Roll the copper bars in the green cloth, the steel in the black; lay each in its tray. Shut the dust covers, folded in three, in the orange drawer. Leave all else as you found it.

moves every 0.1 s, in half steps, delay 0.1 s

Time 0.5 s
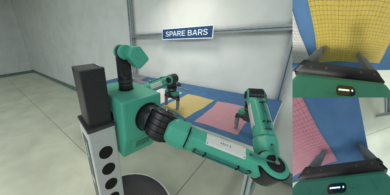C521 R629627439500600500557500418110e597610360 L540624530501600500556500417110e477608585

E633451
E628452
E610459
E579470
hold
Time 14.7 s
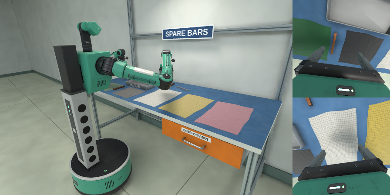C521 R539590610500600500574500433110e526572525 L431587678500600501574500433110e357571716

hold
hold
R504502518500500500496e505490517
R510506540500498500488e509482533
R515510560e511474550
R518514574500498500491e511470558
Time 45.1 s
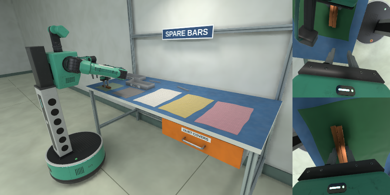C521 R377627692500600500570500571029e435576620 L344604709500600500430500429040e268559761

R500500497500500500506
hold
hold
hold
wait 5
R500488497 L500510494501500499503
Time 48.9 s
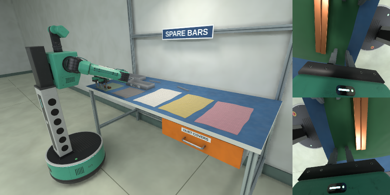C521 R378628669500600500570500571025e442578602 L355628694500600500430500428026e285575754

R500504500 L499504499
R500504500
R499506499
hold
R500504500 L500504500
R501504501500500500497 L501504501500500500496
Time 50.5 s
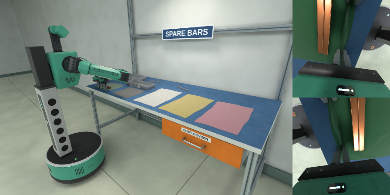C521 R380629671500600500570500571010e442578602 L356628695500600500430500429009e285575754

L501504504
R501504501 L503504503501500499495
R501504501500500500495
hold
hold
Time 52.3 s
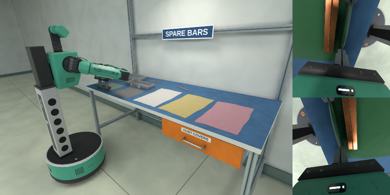C521 R383623674490599489569515570002e442575604 L359623698489599489431484430002e287573754

R507488507489500511500 L508486509489500511500
R508490509489500511500 L510490507489500511500
R510492510489500511500 L510492510489500511500
R510494510489500511500 L510494510489500511500
R508494509489500511500 L510494510489500511500
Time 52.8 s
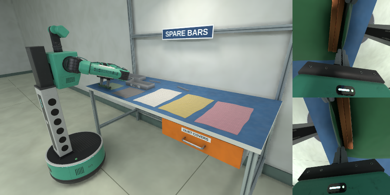C521 R385621676479595478567530568002e441575607 L362621701478595478433469432002e290572753

R508498509489500511500 L510498510489500511500
R510500510489500511500 L510500510489500511500
R510502510489500511500e496496515 L508502509489500511500
R508504509490500513500e498488516 L507504507489500511500
R507506507490502510500e498488516 L507506507490500510500
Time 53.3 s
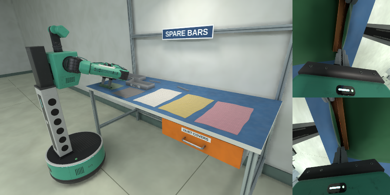C521 R388622679469589467562545564002e440574611 L364621704468589467437454437002e294574752

R506506509491502508500e497490517 L507508507491500508500
R504504507493500507500 L504506504493500507500e513494496
R504502504494500506500 L503504503496500504500e511486500
hold
hold
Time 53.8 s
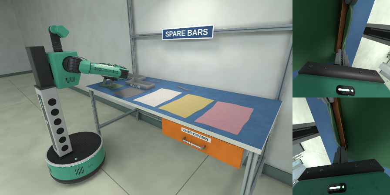C521 R389623681463585462560553560002e440573613 L366622705463585462440447440002e297573751

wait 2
R501500499 L500502500
R503498500500500500515 L501500501500500500514
R501498501500500500505 L501498501500500500505
R500496500499500499510 L500500503
R500500500499500499500 L500498503500498500510
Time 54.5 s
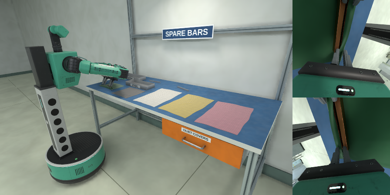C521 R390622681463585462560553560009e439573614 L366622705463585462440447440004e297573751

R500496500 L501492501
hold
hold
hold
hold
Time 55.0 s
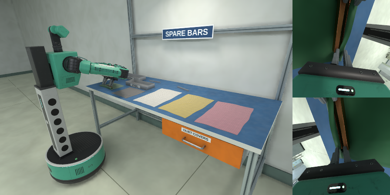C521 R390622682464585462560553560014e440573614 L367621706463585461441447440014e297572751

hold
hold
hold
hold
hold
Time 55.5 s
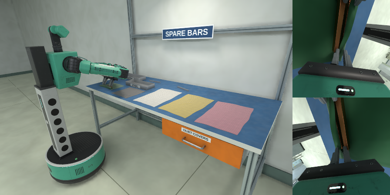C521 R390622682464585462560553560014e440572614 L367621706463585462441447439014e297572751

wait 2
R499492499503500497500 L497492497503502497500
R497484497504500496500 L496484496504502496500
R494476494507500496500 L494478494506500494500
R492476491509500494507 L493476493507500493507
R487484487510500490500 L487484487510500490500
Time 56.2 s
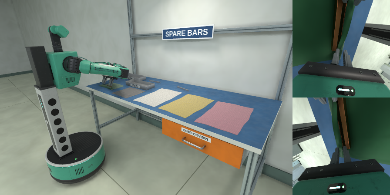C521 R389618681466588465562548562016e441570612 L366618705466587465438451438014e296570752

R482494484511500489507 L482494481513500487507
R479498481511500489500 L479498478513500487500
R479500478512500486506 L478500477511500489506
R478502480513500487500 L478502477511500489500
R478500480511500489507 L478502477513500487507
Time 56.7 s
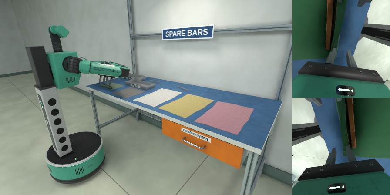C521 R385617676477594476566534567034e443569608 L361617700476594476434466433034e291569754

R478500480511500489500 L479500476513500487500
R479500478513500487508 L478500477511500489508
R479502478513500487500 L479500478511500489500
R478502480513500487504 L479502478513500487504
R479508481511500489500 L480508480511502489500e494496503
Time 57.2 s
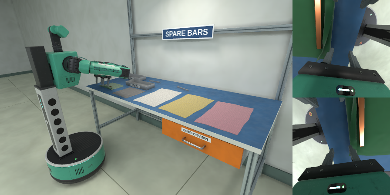C521 R379618671488598488569517570053e444569605 L356618694488598487431482430053e288568755

R482516481510500490504 L482516481510502490504
R485522484509500489500 L485522481510500490500
R487526487509500489503 L486526486510500490503
R492522494509500492500 L493522493509500492500
R500516500507500493500 L501516501507500493500
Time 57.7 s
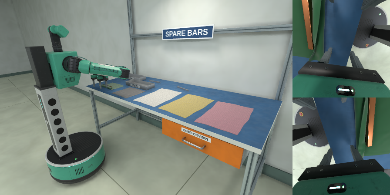C521 R375624667498600498570503571060e443572604 L352623689497600498429496429060e287570755

R513506510504500496500 L511506511
R521498519 L518498519501500499500
R524492524e504484504 L522492523
R522490523 L524492524
R522492523 L524494524
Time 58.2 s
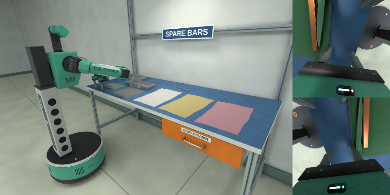C521 R380624671500600500570500571060e444570604 L356624694499600500430500429060e287569755

R524496524 L524496524
R524498524 L524498524
R524498524 L522498523
R521498522 L521498522
R518498519 L520498520
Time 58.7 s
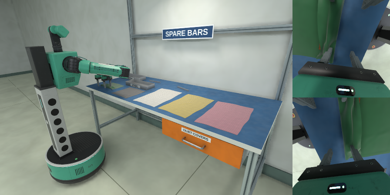C521 R386624678500600500570500571060e444568605 L363623701499600500430500429060e288568755

R515500516 L515498516
R511500511 L511498511
R506498506 L506500506
hold
L499498499
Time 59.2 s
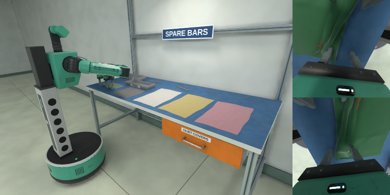C521 R389624682500600500570500571060e444568606 L366624704499600500429500429060e289568755

hold
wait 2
L499492499
L499486499
L501480499
L506478500
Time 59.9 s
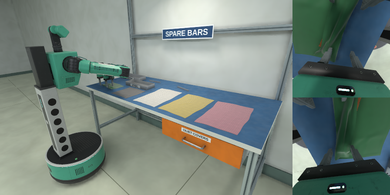C521 R389624682500600500570500571060e444568606 L366622704499600500429500429060e289567755

L513482504
L520488509500500500510
L523494509e514490497
L524498507500500500521
L524500507
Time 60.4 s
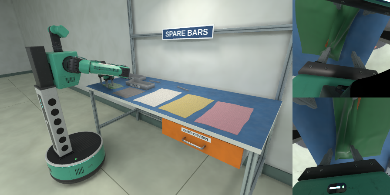C521 R389624682500600500570500571060e444568606 L371618706499600500429500429080e293564755

L521502507500500497510
L517502506
L511502503
L507500502
hold
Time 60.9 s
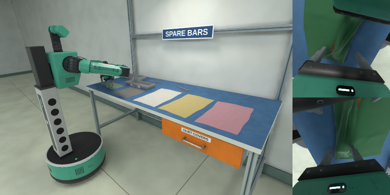C521 R389624682500600500570500571060e444568606 L376619708500600500430500429100e295565754

hold
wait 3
L497500500
hold
hold
hold
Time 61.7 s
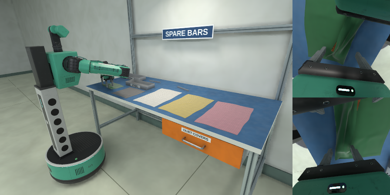C521 R389624682500600500570500571060e444568606 L376619709500600500430500429100e295565754

R500498500500500500506 L499502499
R500498500500500500507 L499508499
R499498501 L497512500
R499498501500500500503 L496514499
R500502500 L497516497
R500506500 L499516499
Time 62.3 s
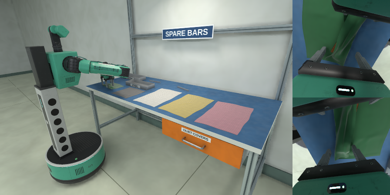C521 R390624682500600500570500571070e444568606 L376623709500600500430500429100e295567753

R500510500 L499514499
R500512500 L499512499
R499512499 L499510499
R499508499 L499508499
R499504499
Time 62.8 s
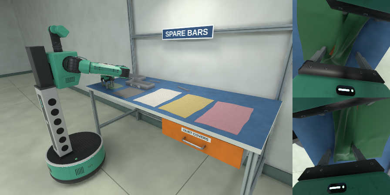C521 R390627682500600500570500571070e443570606 L376627708500600500429500429100e295569753

hold
hold
hold
L496498499500500500503
R499498499500500500503 L493498496500500500496
L490498493
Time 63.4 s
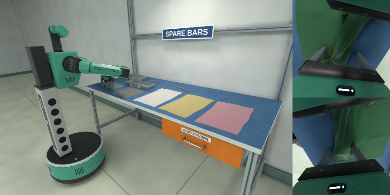C521 R390628682500600500570500571071e443570606 L375627708500600500430500429103e294569753

R497498497501500499494 L487498490500500500493
L487500490
R499498499500500500493 L487500490500500500497
R499498499 L486498488
L486498488500500500497
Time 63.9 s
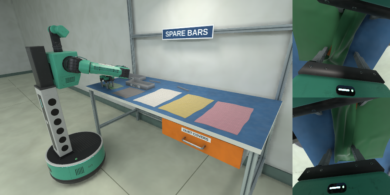C521 R390627682500600500570500571066e443570606 L373627706500600500430500429089e293569753

R496498499 L486498488
R496498499500500500497 L486498488501500501497
L486498488
L486498488500500500496
L486498488
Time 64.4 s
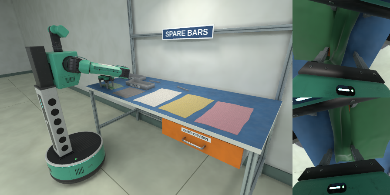C521 R389627682500600500570500571063e443570606 L369627703500600501429500429080e292570754

R497498497 L487498490
L487498490
R497498497500500500497 L487500490500500500496
L490500493
L493498496
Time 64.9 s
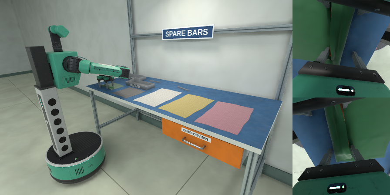C521 R389627682500600500570500571060e443570606 L366627701500600501430500429076e291570754

L496498496
hold
hold
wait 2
R500500500 L500498500
R500500500500500500496 L503498503500500500497
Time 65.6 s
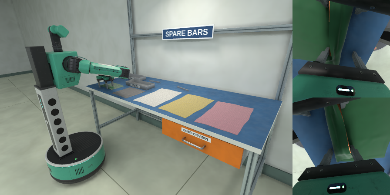C521 R389627682500600500570500571060e443570606 L366627700500600501430500429076e291570754

R500498500 L504498504
R501498501500500500497 L504500504500500500497
R501498501500500500497 L504500504
R500498500500500500497 L504498504500500500497
R500498500 L504498504
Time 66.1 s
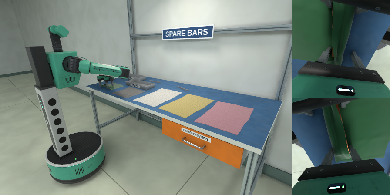C521 R390627682500600500570500571051e443570606 L367627702500600500430500429067e291570754

R501500501501500499497 L503498503500500500497e504492501
L503498503
R500498500500500500497 L504498504500500500497
L504498504
R500498500500500500497 L504498504500500500497
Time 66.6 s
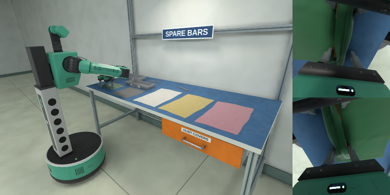C521 R390628683500600500570500571045e443570606 L369627703500600500430500429061e292569754

R501500501 L504498504
R500500503500500500497 L504500504500500500497
hold
R499498499500500500497 L500498500501500499497
L499498499
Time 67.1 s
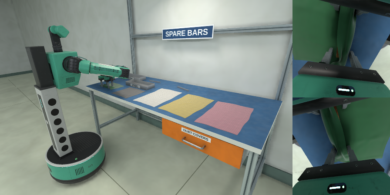C521 R390628683500600500570500571036e443570606 L370627704500600500430500429052e292569754

R499498499500500500497 L497498500500500500497
hold
L499498499500500500497
hold
L499498499500500500497
